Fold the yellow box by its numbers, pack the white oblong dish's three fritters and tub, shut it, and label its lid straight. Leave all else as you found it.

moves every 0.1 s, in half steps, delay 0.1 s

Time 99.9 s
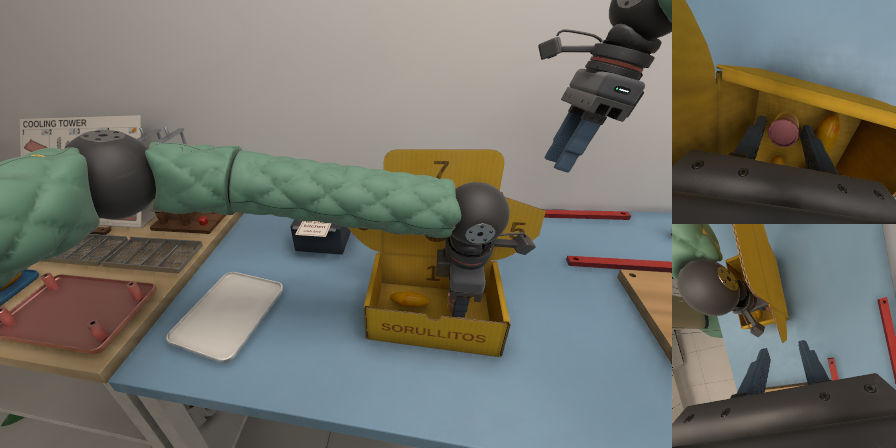C533 R577563379467594495523513596040e622515257 L543624369503598517478517404049e417543359

L497488497
L496444491
L492396486
L477374488498500496500e477448508
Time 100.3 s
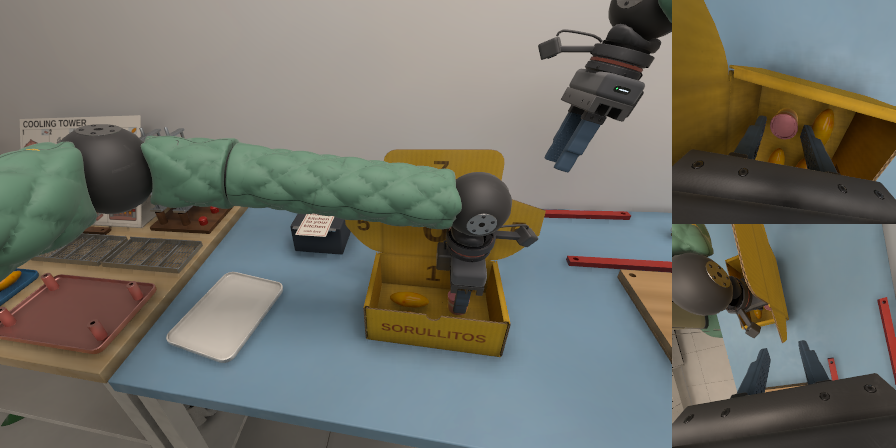C533 R577563379467594495523513596040e622515257 L542613368504598517478518404049e415537359

L456382495496502495500e456450510
L425396504492502492500e423464513
L401420512488500492500e394488513
Re492506517 L388428518487500490500e383494507
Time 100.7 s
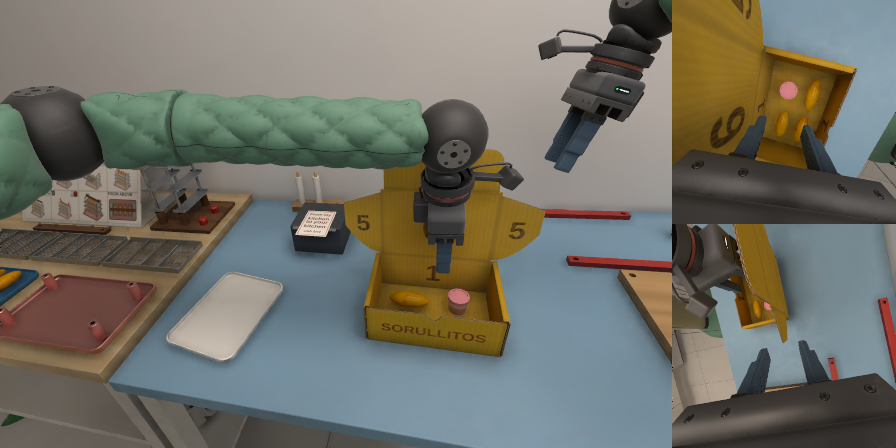C533 R577563379467594495523513596040e622515257 L528591368509599512478514403049e396528362

Re492510517 L386426518486502488500e376494501
L390422523486502487500e380500495
L397418529482502484500e389502489
L406414540480502483500e398500485
